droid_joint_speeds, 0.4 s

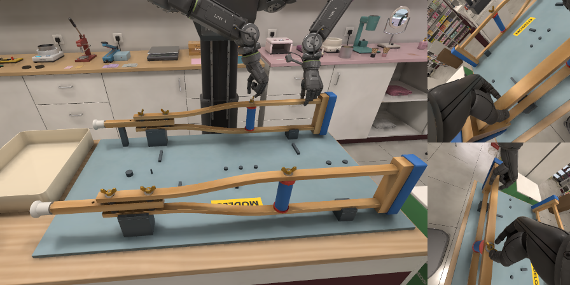R joints 99 6 -117 106 77 -49 46, 386 82 214, -16 -28 -95, 49 81 -32, 6, tips 13 26 104, 13 54 105, 5 36 62, -8 34 55, -18 33 50. L joints -52 132 6 131 28 -35 111, 387 284 175, -21 0 -98, -98 0 21, 12, tips 12 -22 105, 12 -56 106, 5 -36 61, -8 -33 54, -18 -33 49. Torso joints 928. Base. Camera 1208 -120 551, -83 5 -55, 7 100 -1

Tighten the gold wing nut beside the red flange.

[-0.24, 0.01, 0.15, -0.25, 0.59, -0.10, -2.04, 0.93, 0.000, 0.000, 0.003, 0.001, -0.003, -0.001, 0.000, 0.000, 0.001, 0.000, 0.000, 0.000, 0.001, 0.000, 0.001, 0.00, 0.00, 0.00, 0.00, 0.00, 0.00, 0.00, 1.00, 0.000, 0.000, 0.000, 0.000, 0.000, 0.000, 0.000, 0.000, 0.000, 0.000, 0.000, 0.000, 0.000, 0.000, 0.000, 0.000, 0.000, 0.000, 0.000]
